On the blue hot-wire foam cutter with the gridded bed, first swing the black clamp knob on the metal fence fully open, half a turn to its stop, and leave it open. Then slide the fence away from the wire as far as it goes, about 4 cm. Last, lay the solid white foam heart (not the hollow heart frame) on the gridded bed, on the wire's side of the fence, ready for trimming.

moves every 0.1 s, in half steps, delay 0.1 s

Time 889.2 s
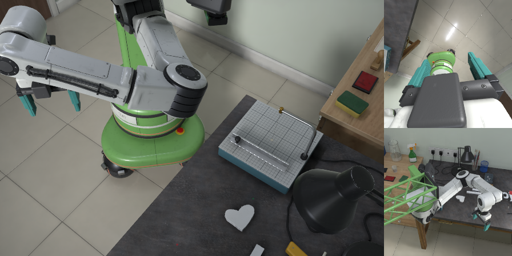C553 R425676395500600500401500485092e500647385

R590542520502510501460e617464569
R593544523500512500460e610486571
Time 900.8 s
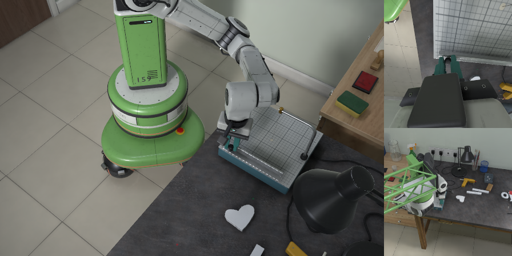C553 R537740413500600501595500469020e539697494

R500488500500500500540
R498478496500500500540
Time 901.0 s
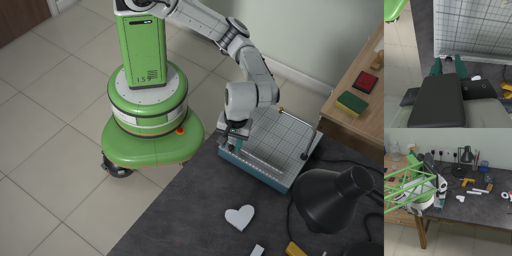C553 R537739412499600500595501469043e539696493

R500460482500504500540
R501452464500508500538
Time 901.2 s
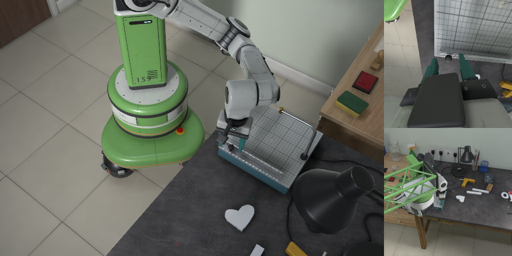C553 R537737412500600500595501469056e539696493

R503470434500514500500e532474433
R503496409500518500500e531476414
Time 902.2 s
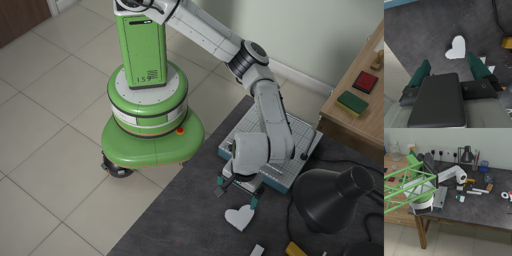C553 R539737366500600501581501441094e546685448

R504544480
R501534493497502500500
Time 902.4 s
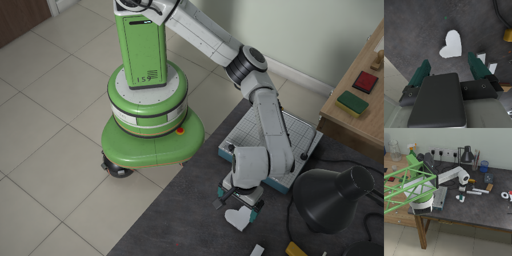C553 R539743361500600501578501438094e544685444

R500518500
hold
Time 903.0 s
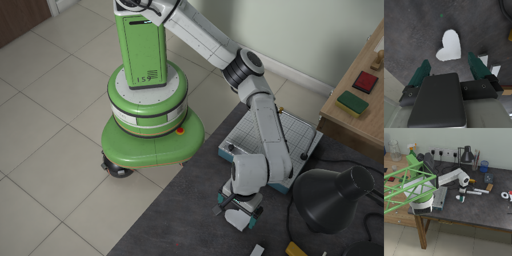C553 R539748360500600500577500437094e543688443

R497536497
R498530499500502500500
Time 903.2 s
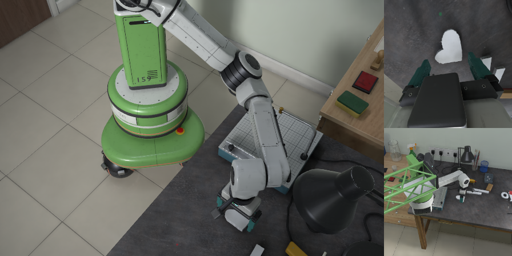C553 R539753360499600500577500436094e541689443

R500520500
R499510502
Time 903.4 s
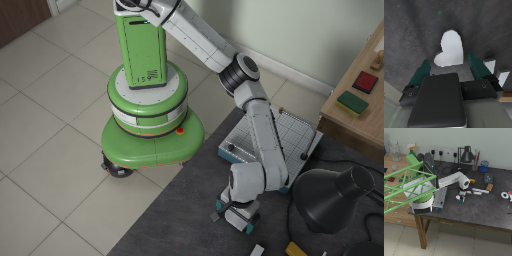C553 R539757360499600500576501436094e540691442

hold
R500500500
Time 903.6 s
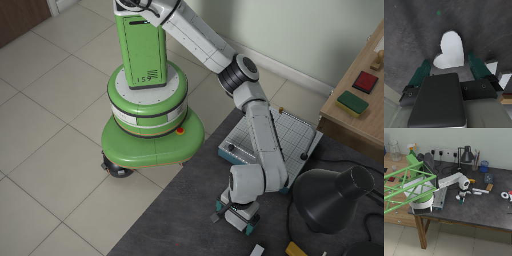C553 R538758360499600500576501436094e540691442

hold
R500498500500500500474
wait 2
R500500500
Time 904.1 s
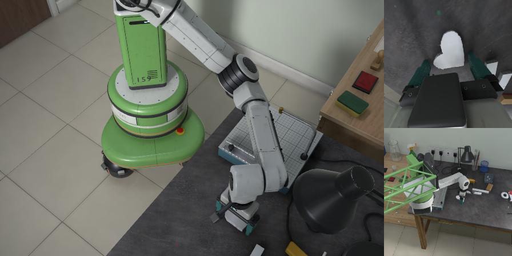C553 R538758360499600500576500436094e540691442

hold
hold
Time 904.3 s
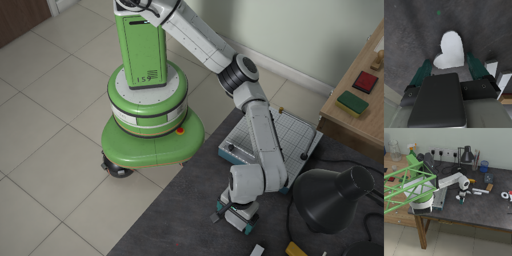C553 R538758360499600500576500436084e540691442

hold
hold
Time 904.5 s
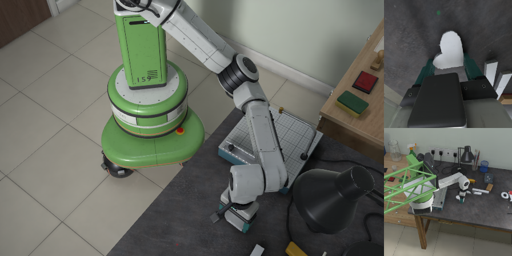C553 R538758360499600500576500436071e540691442

hold
hold
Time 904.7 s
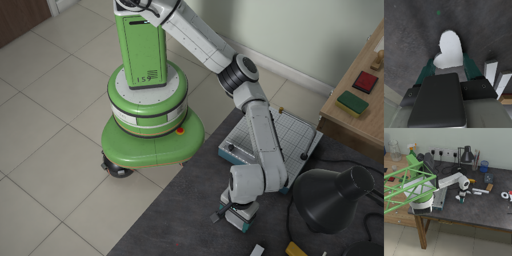C553 R538758360499600500576500436069e540691442

hold
hold
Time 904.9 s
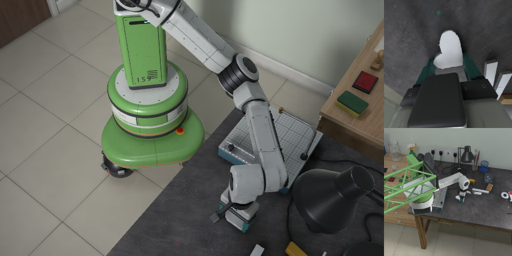C553 R538758360499600500576500436068e540691442

hold
hold
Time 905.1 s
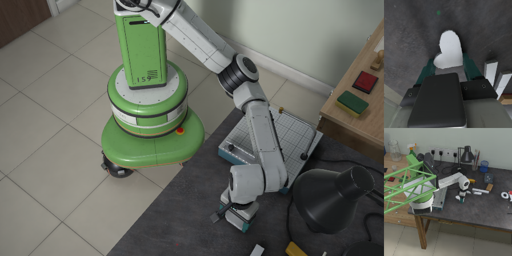C553 R538758360499600500576500436068e540691442

R500486500e508488499
R499470502
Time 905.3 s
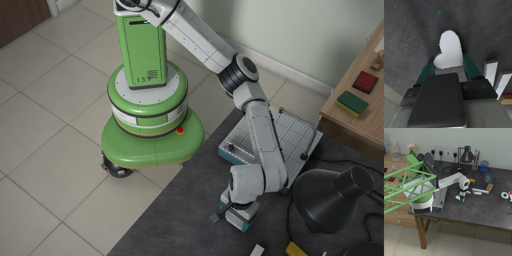C553 R538758360499600500576501436068e540691442

R502454510
R504450517
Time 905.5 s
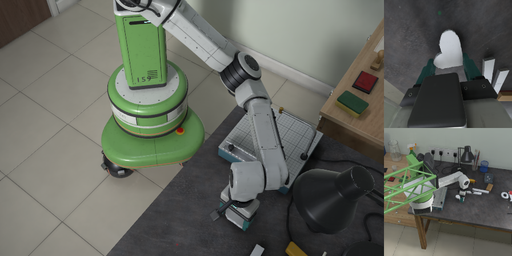C553 R538754360500600500576500436068e541689443

R505464512
hold
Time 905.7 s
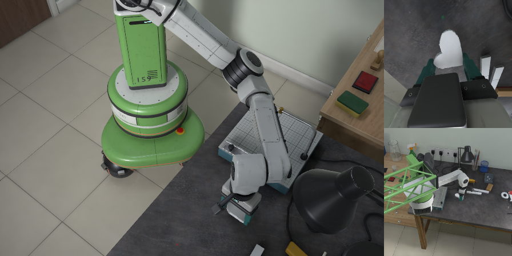C553 R539748362500600500576500436068e543688445

hold
hold
R499476504501502498500
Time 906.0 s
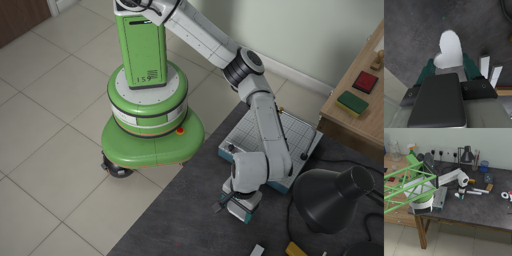C553 R539748362499600500576500436068e543688445

R498452512500506500500
R496436533500514500500e524478531
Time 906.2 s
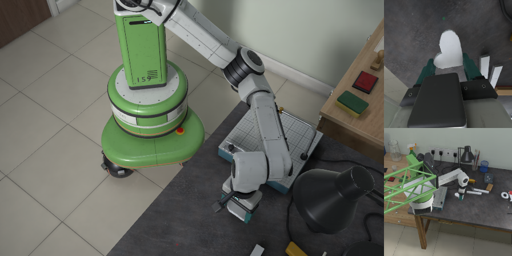C553 R539746363500600500576500435068e544687445

R492436559500524500500e529478553
R489452585500532500500e524490575
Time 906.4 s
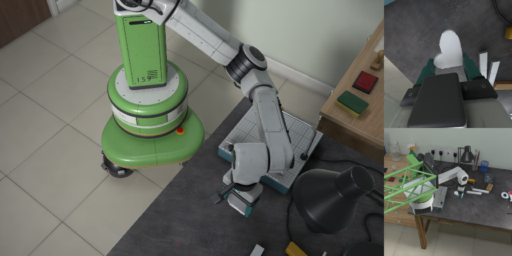C553 R539739366500600500573500432068e546685448

R486476601502534501500e515502591
R485492608502534501500e507506600
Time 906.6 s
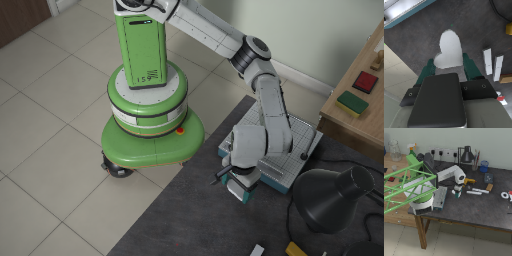C553 R537733377500600500562499421068e550684461

R486498611502536501500e502506603
R490500612502536501500e498502608
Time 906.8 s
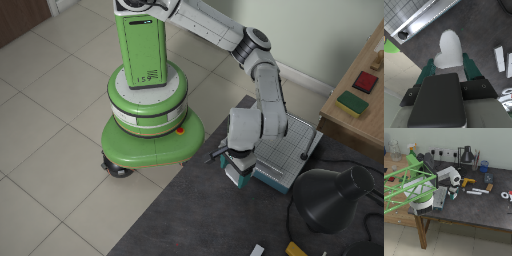C553 R536732386500600500554499416068e550684467

R497500612502536501500e493494611
R508500611502536501500e489484613
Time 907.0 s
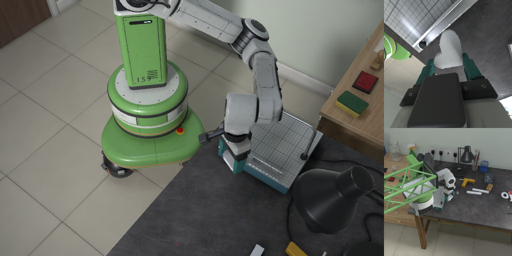C553 R535732398500600500542499409068e550685479

R518500609502536501500e483476614
R535500602502536501500e480470608
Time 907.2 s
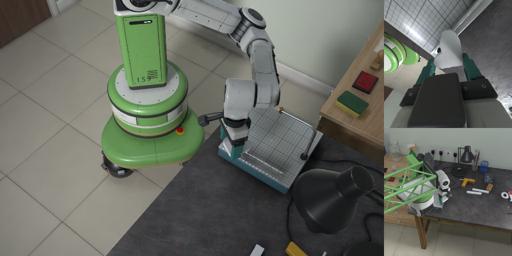C553 R536732410500600500530500404068e549683491

R551500595502534501500e477464599
R564502582502534501500e480462583
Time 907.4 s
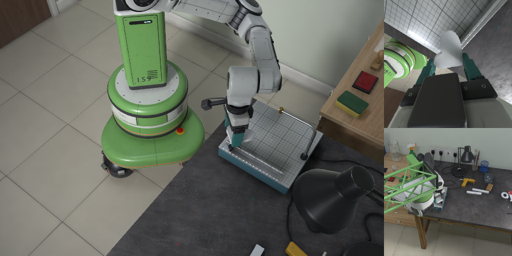C553 R541732423500600500513500401068e545678509

R570506572501532498500e482464566
R562518557500524500500e481480547
